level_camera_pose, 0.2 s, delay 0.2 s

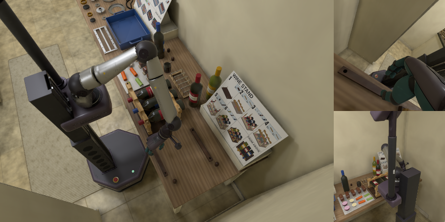R -80 1142 389, -1 100 0, -89 -1 -46, 38, tips 15 21 124, 23 73 125, 7 74 126, -10 40 66, -21 39 59. Base. Camera 1255, -2 87 49, 100 2 0
R480786347499600500411499454038t500500500i500500500m500500500r500500500l500500500 B500500500

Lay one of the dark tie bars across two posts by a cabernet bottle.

R481793344500600500411500454038t500501500i500499500
